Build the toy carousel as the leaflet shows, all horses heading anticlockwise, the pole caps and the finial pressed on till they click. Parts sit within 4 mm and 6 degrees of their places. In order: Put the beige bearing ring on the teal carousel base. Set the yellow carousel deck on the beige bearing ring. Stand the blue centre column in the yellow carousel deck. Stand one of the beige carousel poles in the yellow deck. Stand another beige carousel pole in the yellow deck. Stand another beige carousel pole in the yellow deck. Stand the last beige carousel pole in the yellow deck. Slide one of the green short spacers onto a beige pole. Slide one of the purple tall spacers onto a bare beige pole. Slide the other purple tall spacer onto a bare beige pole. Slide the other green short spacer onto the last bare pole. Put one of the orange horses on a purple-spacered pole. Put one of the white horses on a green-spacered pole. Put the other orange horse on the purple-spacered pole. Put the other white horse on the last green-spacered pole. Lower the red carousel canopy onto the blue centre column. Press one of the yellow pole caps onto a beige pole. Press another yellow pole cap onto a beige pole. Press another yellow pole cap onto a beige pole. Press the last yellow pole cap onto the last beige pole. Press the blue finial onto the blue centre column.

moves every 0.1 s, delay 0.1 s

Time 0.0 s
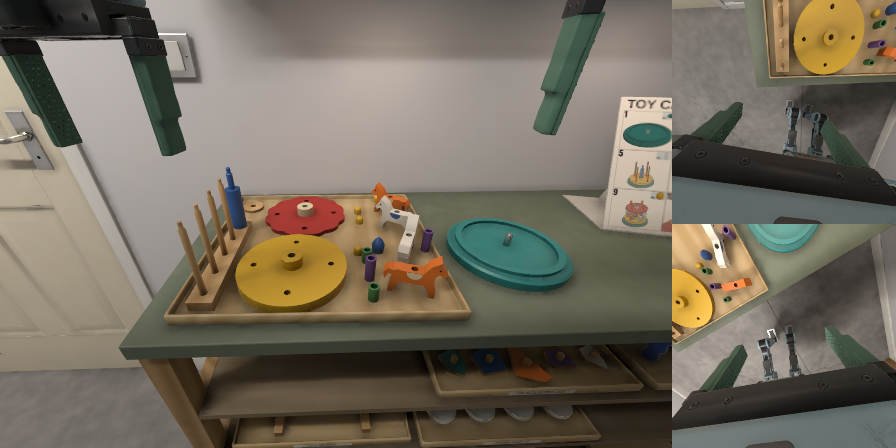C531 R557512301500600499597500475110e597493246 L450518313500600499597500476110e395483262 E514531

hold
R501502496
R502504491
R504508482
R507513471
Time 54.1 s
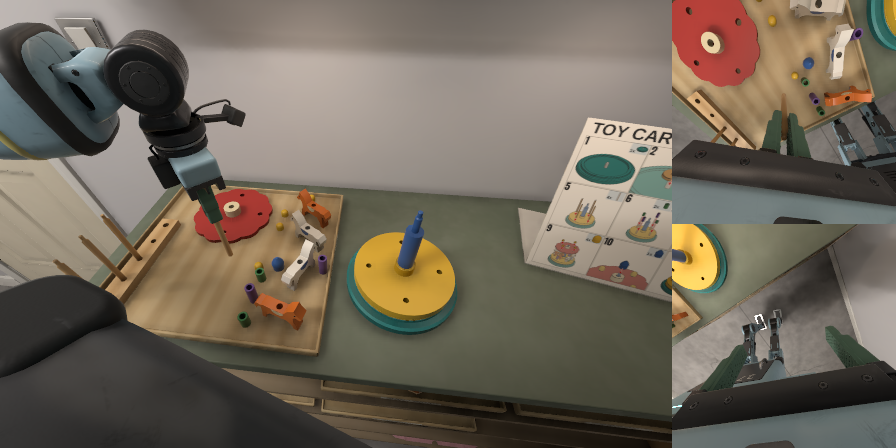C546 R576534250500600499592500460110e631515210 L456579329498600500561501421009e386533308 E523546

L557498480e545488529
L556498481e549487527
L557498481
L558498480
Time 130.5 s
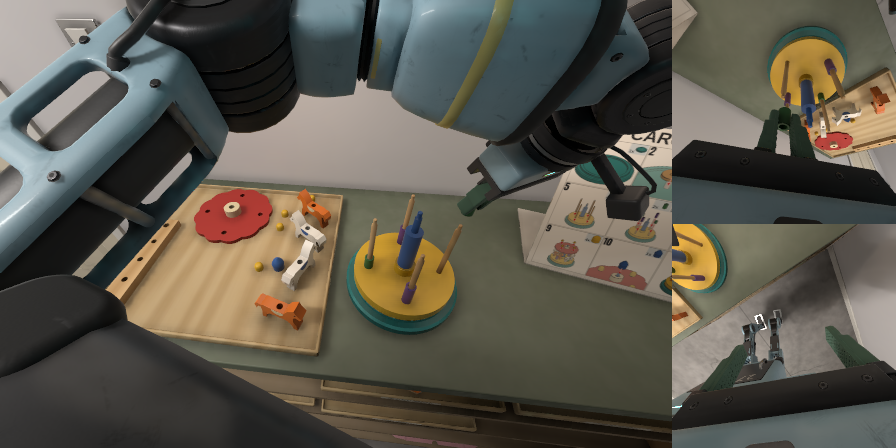C546 R576534250500600499592500460110e631516210 L551570323484593534408498461016e482513308 E523546

L500508500
hold
hold
hold
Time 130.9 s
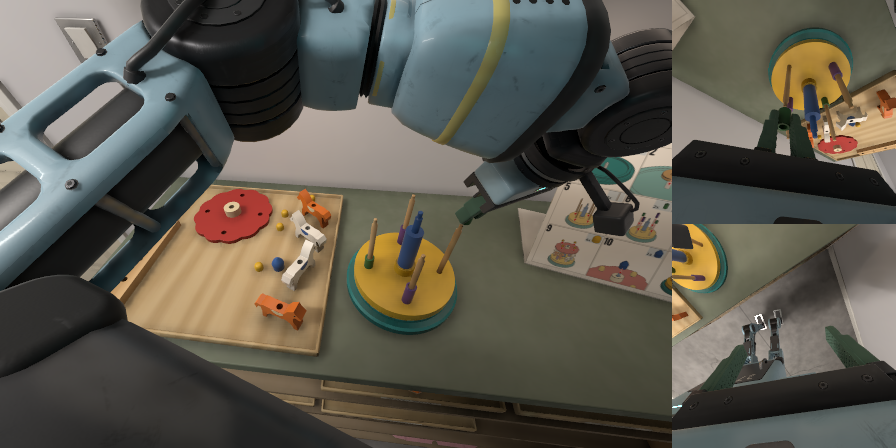C546 R576534250500600499592500460110e631515210 L551572323484593534408499461016e482514308 E523546

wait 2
L500502501
L499503501
L499504501501500499500
L499505501
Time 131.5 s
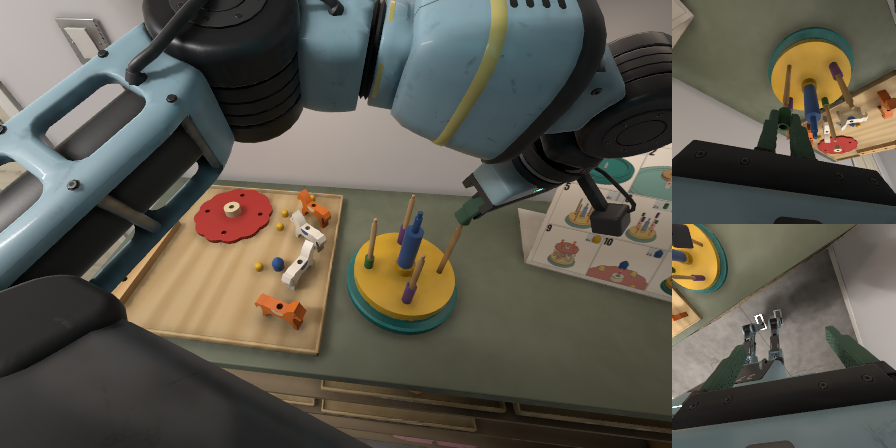C546 R576534250500600499592500460110e631515210 L550573324485593534408499461016e482515309 E523546

L500506501
L500506500
L500505500
L500505500
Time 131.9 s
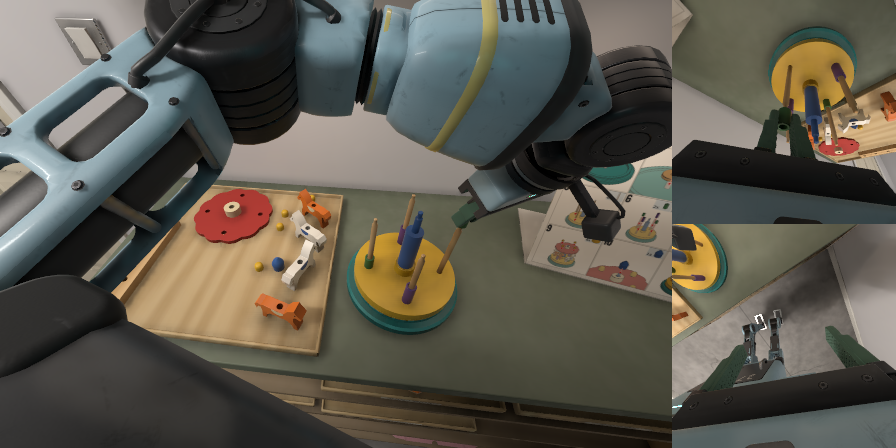C546 R576534250500600499592500460110e631515210 L550576324485592535408500461016e482516309 E523546

L500505500
L500505500
L500505500
L500504500
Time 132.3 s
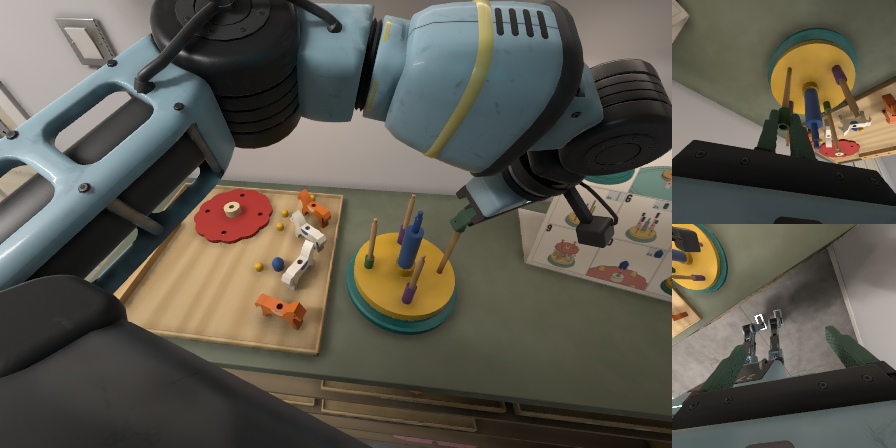C546 R576534250500600499592500460110e631515210 L550578324485593535408500461016e482517310 E523546

L500504500
hold
hold
hold
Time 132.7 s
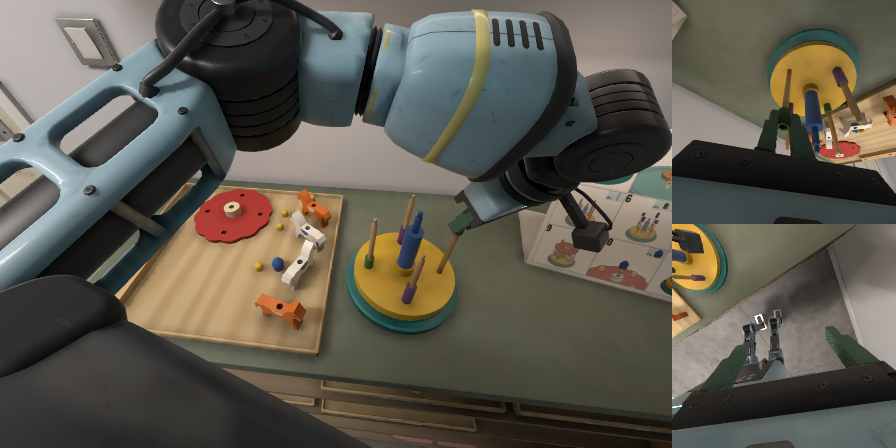C546 R576534250500600499592500460110e631515210 L550579324485592535408500461016e482518310 E523546

L500504500
L500508500
L500515500
L500520500
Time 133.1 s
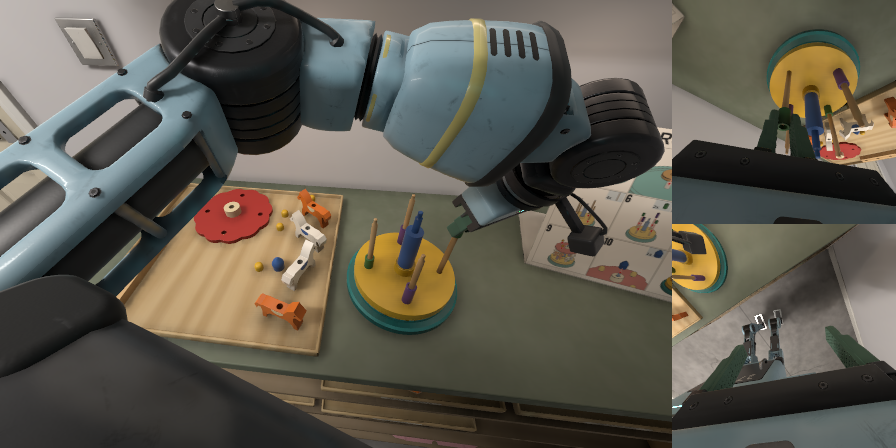C546 R576534250500600499592500460110e631515210 L550583324485593535408500461016e482519311 E523546

L500526501e503509501
L500529500
L500530500
L500531500
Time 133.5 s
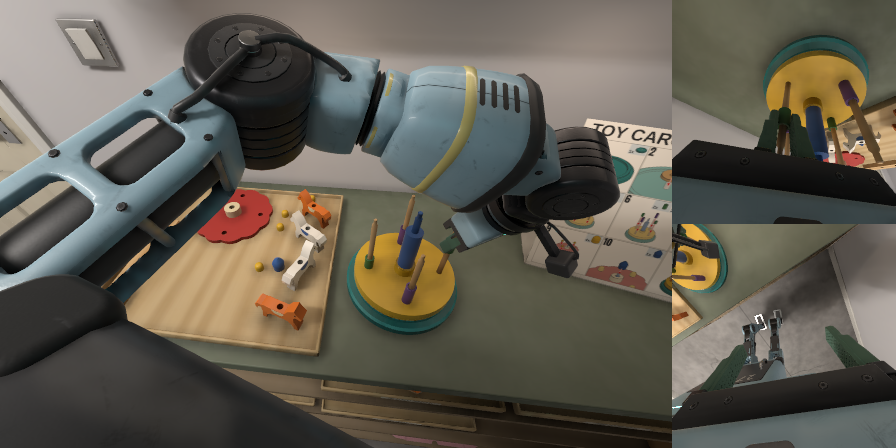C546 R576534250500600499592500460110e631516210 L550595324485593535408500461016e484525312 E523546

L500528500
L500524500
L500519500
L500513500
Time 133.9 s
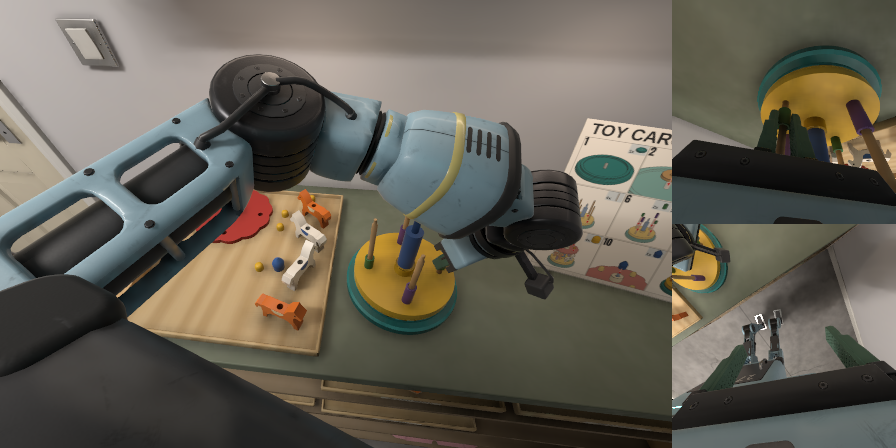C546 R576534250500600499592500460110e631516210 L550606324485593535408500461016e485532312 E523546

L500508500
hold
L500501500
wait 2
L500500500500500500515
